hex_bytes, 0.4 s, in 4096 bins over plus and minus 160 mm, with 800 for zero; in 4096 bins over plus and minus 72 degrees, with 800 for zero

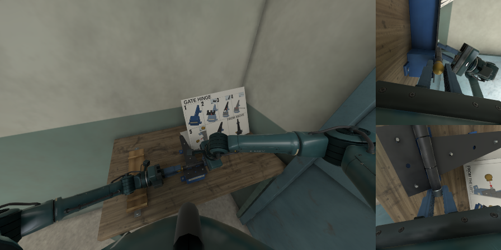R 82 502 344, -8 94 33, -31 -34 89, 18. L -43 505 303, 95 0 32, 4 -99 -13, 23. Base. Camera 573, 0 64 77, 100 0 0

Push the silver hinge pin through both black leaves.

800800800800800800FF27F47FE802800802C73DE6800800800
